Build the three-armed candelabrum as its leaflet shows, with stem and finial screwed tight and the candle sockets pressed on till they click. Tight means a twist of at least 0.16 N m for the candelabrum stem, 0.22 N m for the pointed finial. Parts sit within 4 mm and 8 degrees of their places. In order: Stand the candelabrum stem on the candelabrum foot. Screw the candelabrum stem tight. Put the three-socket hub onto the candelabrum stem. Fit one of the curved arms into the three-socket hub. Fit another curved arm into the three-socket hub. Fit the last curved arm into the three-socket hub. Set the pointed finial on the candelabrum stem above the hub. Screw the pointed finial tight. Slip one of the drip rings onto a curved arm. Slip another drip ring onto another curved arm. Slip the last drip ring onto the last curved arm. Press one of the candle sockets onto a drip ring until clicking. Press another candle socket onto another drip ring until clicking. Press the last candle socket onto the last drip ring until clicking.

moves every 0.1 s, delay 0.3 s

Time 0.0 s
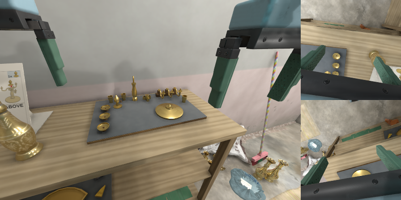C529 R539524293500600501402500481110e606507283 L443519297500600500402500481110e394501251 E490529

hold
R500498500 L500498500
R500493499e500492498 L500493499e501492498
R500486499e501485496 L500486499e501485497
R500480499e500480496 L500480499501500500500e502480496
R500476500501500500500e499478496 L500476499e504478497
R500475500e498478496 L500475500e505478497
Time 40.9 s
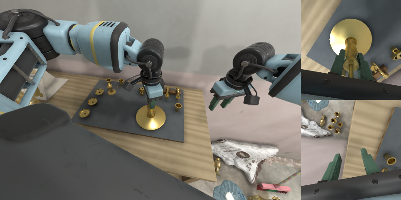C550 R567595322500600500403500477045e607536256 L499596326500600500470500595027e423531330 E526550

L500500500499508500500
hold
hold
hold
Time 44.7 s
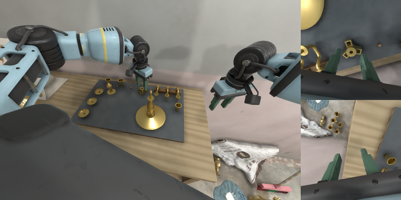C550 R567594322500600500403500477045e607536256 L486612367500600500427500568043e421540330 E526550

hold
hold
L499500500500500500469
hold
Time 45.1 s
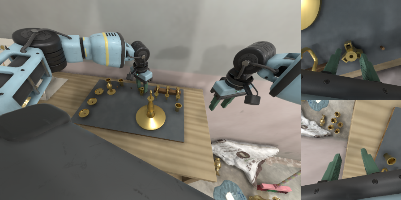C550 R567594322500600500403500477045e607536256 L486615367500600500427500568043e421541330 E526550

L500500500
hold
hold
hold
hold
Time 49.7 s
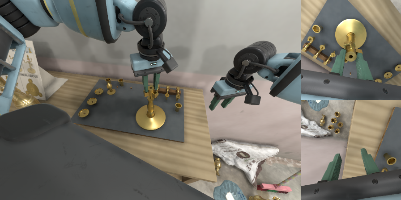C550 R567594322500600500403500477045e607536256 L499574325500600500405500468024e422514325 E526550

L500505500
L500505500
L500504500
L500504500
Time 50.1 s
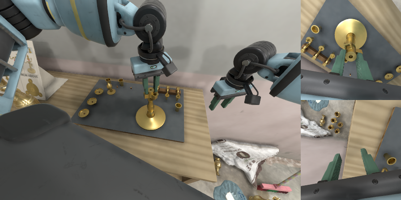C550 R567594322500600500403500477045e607536256 L499576325500600500405500468024e422515326 E526550

L500505500
L500505500e501500500
L500504500e501497499
Le500500500
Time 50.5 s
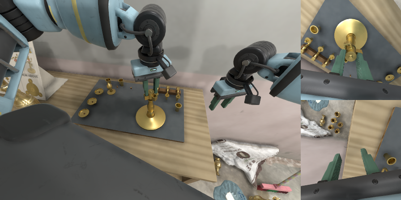C550 R567594322500600500403500477045e607536256 L499578325500600500405500468024e422516326 E526550

hold
hold
hold
L500500500
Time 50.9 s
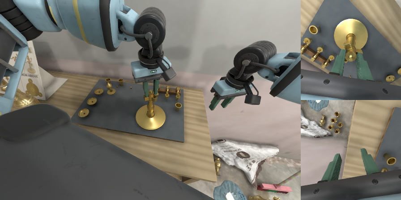C550 R567594322500600500403500477045e607536256 L499579326500600500405500468024e422516326 E526550

hold
hold
hold
L500500500500500500512
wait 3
L500498500
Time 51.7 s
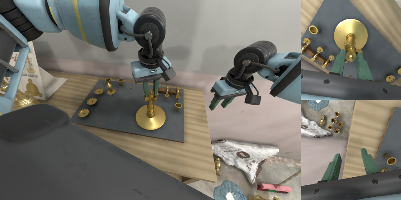C550 R567594322500600500403500477045e607536256 L499579325500600500405500468033e422516326 E526550

L500493501
L501486505
L503480515500502500500
L506482527500505500500
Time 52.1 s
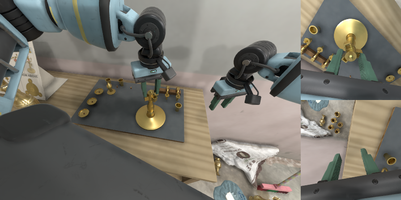C550 R567594322500600500403500477045e607536256 L499579325500600500405500468036e422516326 E526550

L509495540500510500500
L510511548500514500494e516510506
L511522548500516500500
L512529546501517500500
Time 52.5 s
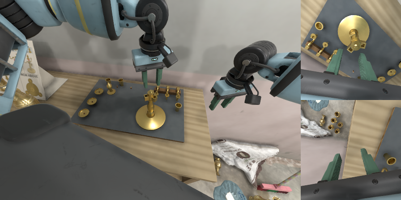C550 R567594322500600500403500477045e607536256 L500572332500600500404500471036e423515326 E526550

L511535543501517500500
L510538539501516500500
L509540532501514499500
L507537523501511499500
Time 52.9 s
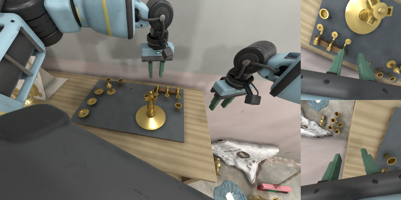C550 R567594322500600500403500477045e607536256 L504580352500600499400500493030e431521329 E526550

L504527513501506500500
L502516505
hold
L500502500
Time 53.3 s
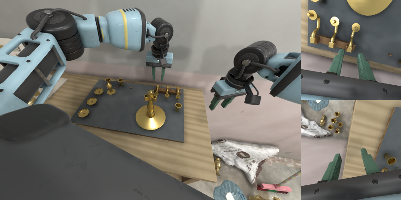C550 R567594322500600500403500477045e607536256 L508597366500600499401500515030e441533331 E526550

hold
hold
L500506501501500500500
L500512501
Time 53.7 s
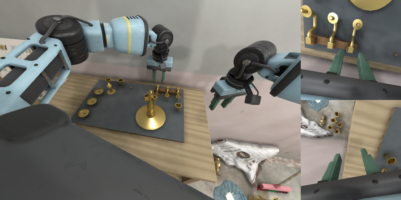C550 R567594322500600500403500477045e607536256 L508600367500600500401500516030e441534331 E526550

L500518501502500499500e500505501
L500521502e501506501
L500517501
L500510500
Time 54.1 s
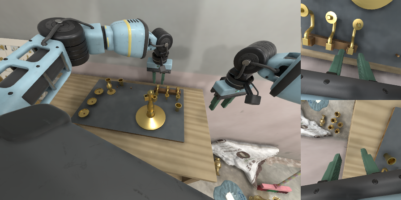C550 R567594322500600500403500477045e607536256 L508603368500600501401500516030e441536332 E526550

hold
L500501500
L500500500501500500470
hold
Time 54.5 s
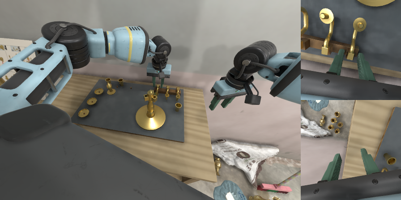C550 R567594322500600500403500477045e607536256 L508610368501600502401500516030e441538332 E526550

hold
hold
hold
hold
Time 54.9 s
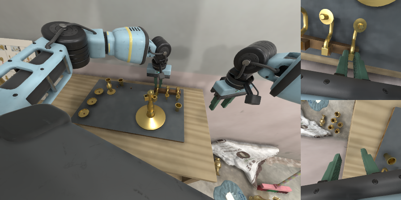C550 R567594322500600500403500477045e607536256 L508610368501600503401500516012e441538332 E526550

L500497501
L500493500
L500486500500501500500
L499480498500503500500
L497472494500507500500
L494464488499513500500
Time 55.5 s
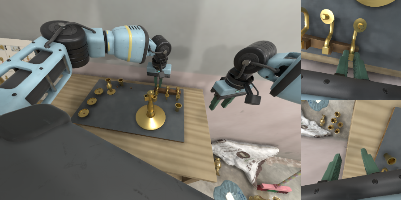C550 R567594322500600500403500477045e607536256 L508607368501600503401500517012e441536332 E526550

L491459482499519500500
L489458478499523501500
L488458475499526501500
Re500500500 L486460472499527501500e479479493
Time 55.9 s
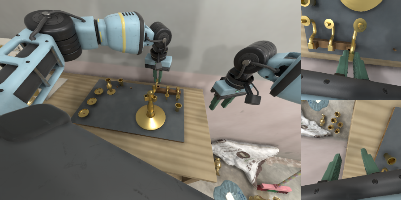C550 R567594322500600500403500477045e607536256 L506594364501600503405500531012e437532331 E526550

L484462469499526501500
L483465467499526501500
L482470464499526501500
L481477463499525501500
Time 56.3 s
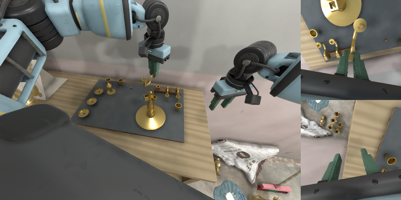C550 R567594322500600500403500477045e607536256 L500575351501600502426500568012e426521328 E526550

L483490466499521501500e481496494
L487503473499516501500e486499496
L492508483499511501500
L496508492499506500500
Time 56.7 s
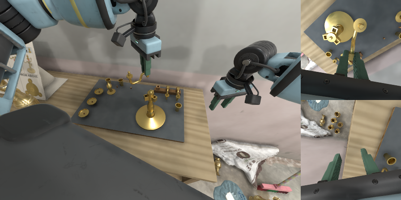C550 R567594322500600500403500477045e607536256 L493565338501600501452499588012e418518326 E526550

L499506498
hold
hold
hold
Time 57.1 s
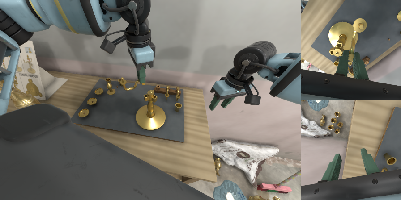C550 R567594322500600500403500477045e607536256 L490568331501600500465500594012e413519325 E526550

L501501496
L503503491
L505505485
L506507483500501501500
L505508485
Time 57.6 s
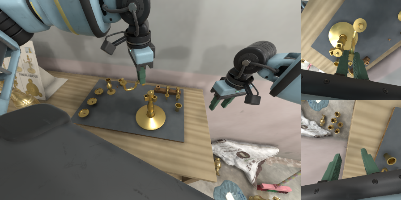C550 R567594322500600500403500477045e607536256 L490569330501600500465500594012e414519325 E526550

L504508490
L502509496
L500509499
L500509500
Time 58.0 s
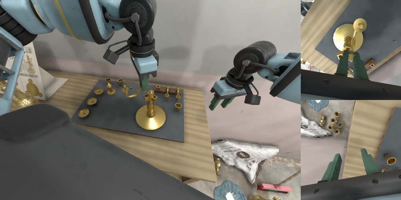C550 R567594322500600500403500477045e607536256 L493572325500600501466499594012e416520326 E526550

L500509500
L500510500
L500510500
L500508500
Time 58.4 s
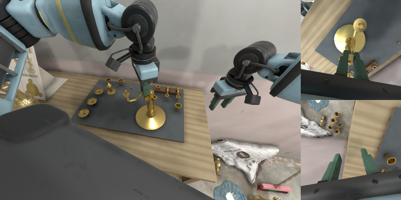C550 R567594322500600500403500477045e607536256 L493576323500600500465500594012e416522326 E526550

L500505500
hold
L500502500
L500502500499500500500
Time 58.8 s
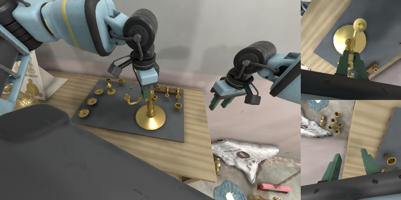C550 R567594322500600500403500477045e607536256 L493580323500600500466500594012e416523327 E526550

Le499497499
hold
hold
L500500500500500500500
hold
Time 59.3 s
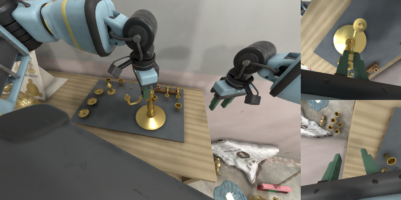C550 R567594322500600500403500477045e607536256 L493580323500600500466500594012e416523326 E526550

hold
hold
L500500500500500500512
hold
hold
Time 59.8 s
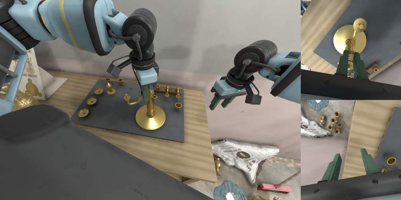C550 R567594321500600500403500477045e607536256 L493579323500600500466500594012e416522326 E526550

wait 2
L500496501
L501491501
L506482507500498500500
L513475515500495500500
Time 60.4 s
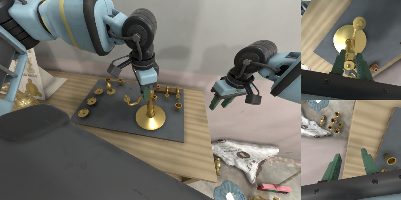C550 R567594321500600500403500477045e607536256 L493579323500600500466500594024e416522326 E526550

L522480525500488501500
L529491534500481500506e531492503
L531504540500475500500
L529514541500472500500
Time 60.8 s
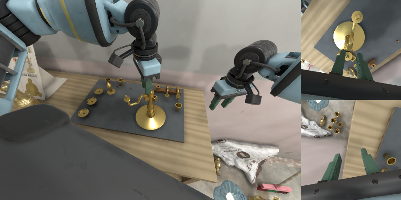C550 R567594322500600500403500477045e607536256 L497571328500600500460500592024e422518326 E526550

L527523540500471500500
L525529538501471500500
L523533536501471500500
L520537534501471500500
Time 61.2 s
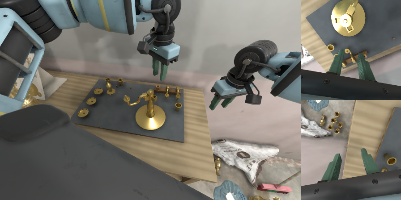C550 R567593321500600500403500477045e607536256 L508572343500600499433500574030e433519328 E526550

L517539529501474499500e527520501
L512539522501478499500e521519500
L507531514501485500500
L503520507501493500500
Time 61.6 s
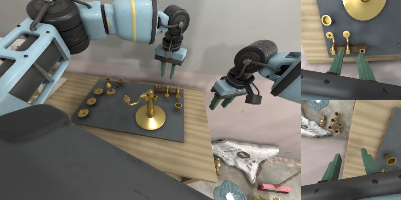C550 R567593321500600500403500477045e607536256 L518586358499600499408500539030e447527329 E526550

L501510502
hold
L500501500
hold
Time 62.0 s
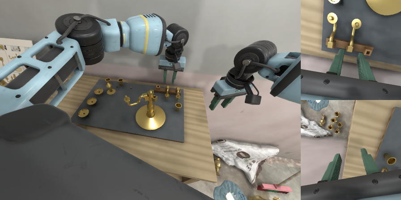C550 R567594322500600500403500477045e607536256 L521599365500600500401500517030e454534330 E526550

hold
L500505500
L500510500501499500500
L501517500502499500500
L501521501502500499500
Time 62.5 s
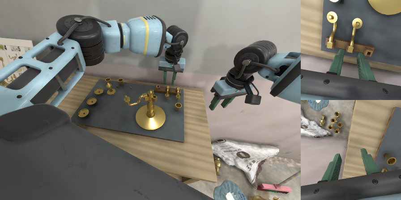C550 R567594322500600500403500477045e607536256 L522600365500600500401500517030e454534330 E526550

L500518501
L499511501
L500504500
hold
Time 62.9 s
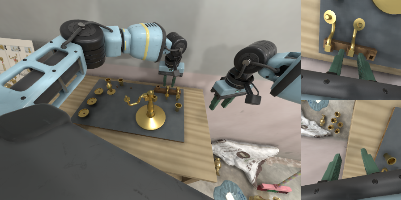C550 R567594322500600500403500477045e607536256 L522606365501600502401500516030e454537330 E526550

L500500500
L500500500500500500470
hold
L500500500
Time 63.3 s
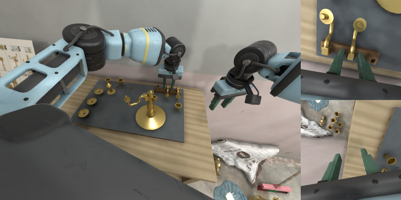C550 R567594322500600500403500477045e607536256 L522609366501600502401500516030e454539330 E526550

hold
hold
hold
L500497500
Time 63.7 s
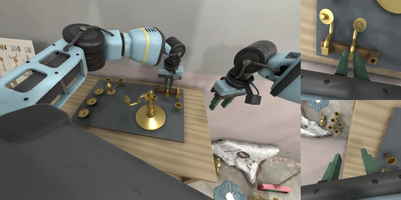C550 R567594322500600500403500477045e607536256 L522609366501600503401500516012e454539330 E526550

L500493500
L499483498
L498474495501499500500
L495466487500496501500
L491459479499491501500e483471498
L488456472499484500500
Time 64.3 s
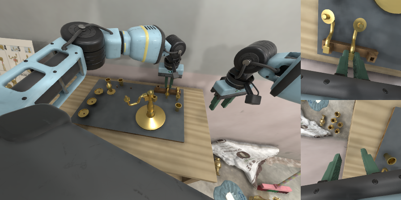C550 R567594322500600500403500477045e607536256 L522606365501600503401500516012e453537330 E526550

L485457467499477500500
L483460463498474500500
L482462461498472500500
L480465459498471500500e477473491
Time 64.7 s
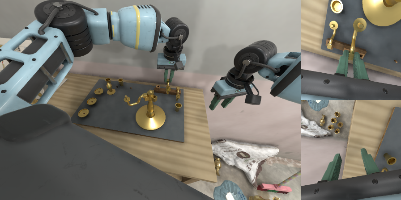C550 R567594322500600500403500477045e607536256 L518589357500600503400500502012e446525329 E526550

L479468457499471500500e476473489
L477473456499472500500e476476488
L476479456498473500500e475480488
L477492459498476500500
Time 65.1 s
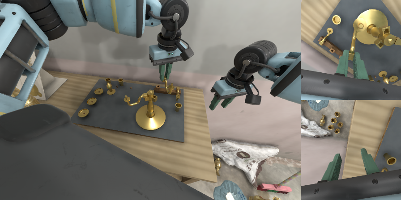C550 R567594322500600500403500477045e607536256 L510571338500600502410501457012e432511325 E526550

L480504465498482500500
L487510478499489500500
L494509490
L498506496
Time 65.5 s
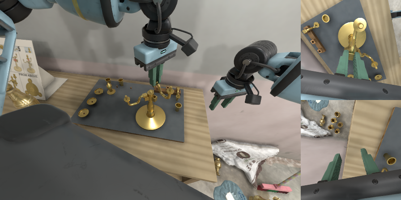C550 R567594322500600500403500477045e607536256 L501565322500600501429501430012e424505322 E526550

L500502499499500500500
hold
L500500500
L501500500
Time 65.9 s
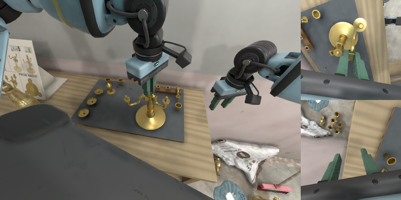C550 R567594322500600500403500477045e607536256 L497568315500600500436500423012e421506321 E526550

L503501503
L506503507500499500500
L509506511
L512508513500499500500
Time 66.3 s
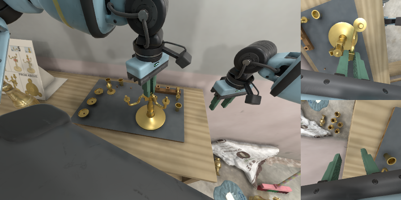C550 R567594322500600500403500477045e607536256 L498568315500600500436500423012e421506321 E526550

L510508511
L507508508500499500500e507500501
L503508504e503499500
L500508501e501502501
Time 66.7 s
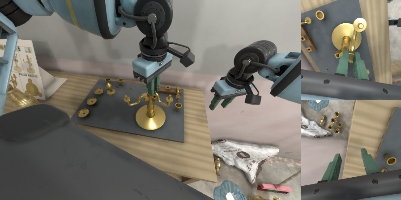C550 R567594322500600500403500477045e607536256 L501571320500600500437500422012e425508323 E526550

L500509499e500504502
L500509499
L500510500
L500510500
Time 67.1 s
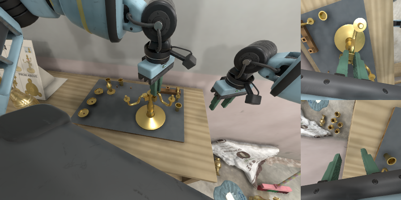C550 R567594321500600500403500477045e607536256 L503574322500600500438500422012e427508323 E526550

L500508500
L500505500
L499503500
L499503500500500500500
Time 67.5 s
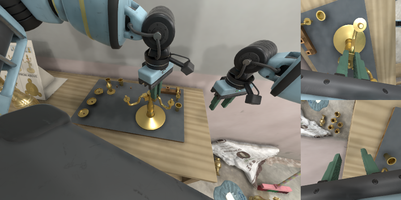C550 R567594321500600500403500477045e607536256 L503579322500600500438500422012e427510324 E526550

hold
hold
L500500500500500500500
hold
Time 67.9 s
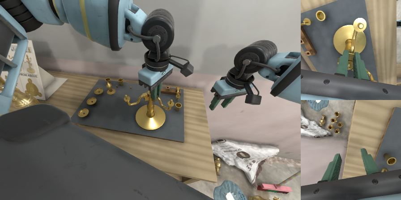C550 R567594321500600500403500477045e607536256 L503579322500600500438500422012e427510324 E526550

hold
hold
L500500500500500500512
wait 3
L500499500
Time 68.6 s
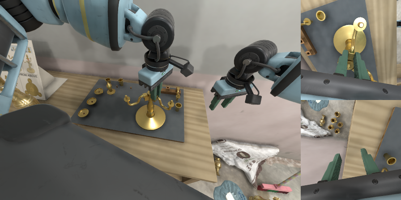C550 R567594321500600500403500477045e607536256 L503579322500600500438500422022e427510324 E526550

L500495501
L503489504500503500500
L510482511500508500500
L518481520500514500500
L526491529500520500500
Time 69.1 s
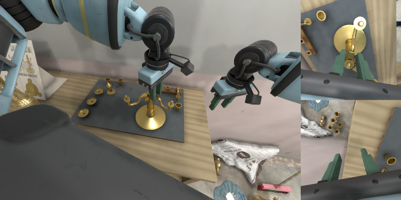C550 R567594321500600500403500477045e607536256 L503578322500600500437500422024e427510324 E526550

L531503536500524500506e531512506
L531513539500525500500e534516506
L531519539500526500500e535520505
L530523537501526500500e536524504
